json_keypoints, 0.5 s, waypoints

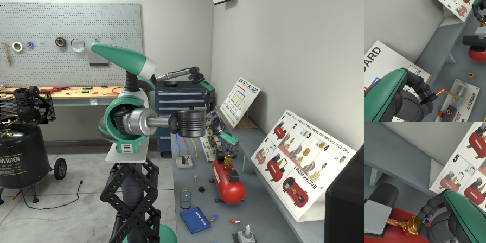R 486 -89 227, -1 1 -100, 98 -21 -2, 8, tips 15 33 124, 24 55 125, 6 58 125, -10 41 58, -21 40 53. L 443 351 373, 1 0 -100, -87 50 -1, 8, tips 16 -35 124, 24 -58 125, 6 -58 125, -10 -43 56, -22 -42 51. Base. Camera 184 -1119 818, 6 93 -37, 100 -6 0
{"right": {"points": [487.7, -90.1, 346.6, 472.0, -85.6, 226.9, 499.8, -91.6, 226.4], "thumb": [15.4, 33.3, 124.4], "index": [23.8, 55.4, 125.5], "middle": [6.4, 58.1, 125.4], "ring": [-9.6, 41.1, 58.1], "little": [-21.2, 39.9, 53.0]}, "left": {"points": [441.6, 351.4, 492.7, 430.5, 358.4, 372.6, 454.8, 344.3, 372.8], "thumb": [15.7, -34.8, 123.6], "index": [23.8, -58.1, 125.3], "middle": [6.0, -57.9, 125.1], "ring": [-10.1, -43.1, 55.8], "little": [-22.2, -42.2, 50.6]}, "base": [0.0, 0.0, 0.000]}

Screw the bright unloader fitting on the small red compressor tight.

{"right": {"points": [486.9, -90.3, 346.7, 484.5, -79.9, 226.7, 486.9, -99.7, 226.6], "thumb": [16.1, 47.6, 119.5], "index": [22.1, 48.3, 122.7], "middle": [5.9, 51.1, 122.2], "ring": [-10.1, 41.9, 56.5], "little": [-21.0, 40.3, 52.6]}, "left": {"points": [441.9, 351.0, 492.3, 434.1, 356.0, 372.2, 451.4, 346.0, 372.3], "thumb": [17.2, -46.9, 119.5], "index": [22.4, -51.7, 122.6], "middle": [6.3, -52.6, 122.8], "ring": [-10.2, -43.2, 55.7], "little": [-21.8, -42.3, 50.7]}, "base": [-0.1, 0.0, 0.000]}
